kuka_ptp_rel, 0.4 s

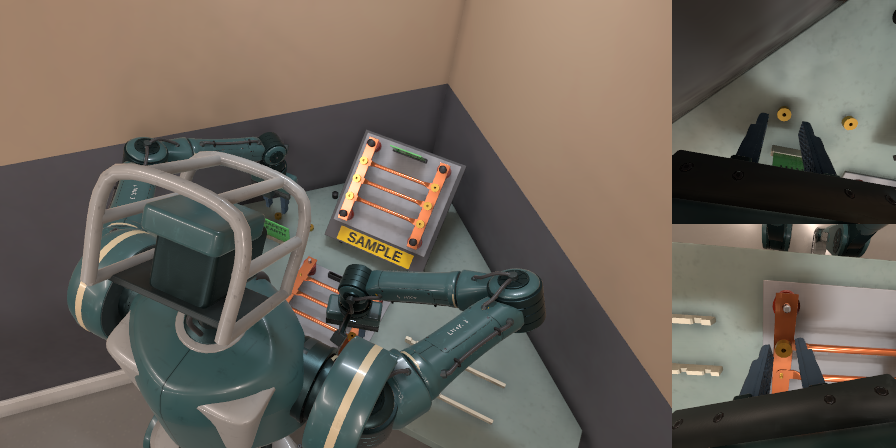R joints 93 30 -119 126 -105 66 -99, 304 -96 68, 0 1 -100, -30 96 1, 28. L joints 83 36 -105 70 91 -70 34, 556 255 53, 1 0 -100, 0 -100 0, 38. Torso joints 483. Base. Camera -228 -315 1178, 56 28 -78, 47 -88 2

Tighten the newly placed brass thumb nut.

R: PTP_REL {A1 4.17, A2 -1.92, A3 -4.45, A4 0.28, A5 0.88, A6 -4.69, A7 -48.45}
R: GRIP(0.0)
